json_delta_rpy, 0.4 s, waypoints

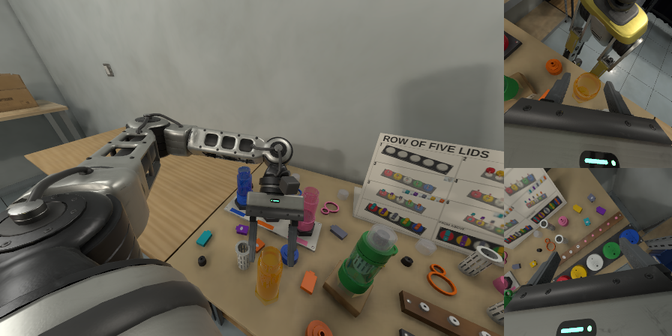R 461 -359 1109, 49 -9 -87, -17 -99 0, 110. L 258 161 952, -56 -43 -71, -61 79 0, 63. Base. Head 44 33. Camera 104 62 1277, 60 58 -55, 70 -71 0

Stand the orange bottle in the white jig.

{"left": {"position": {"x": 0.2, "y": 0.4, "z": -3.5}, "rotation": {"roll": 0.0, "pitch": -0.1, "yaw": 0.0}, "grip": 0.21}}
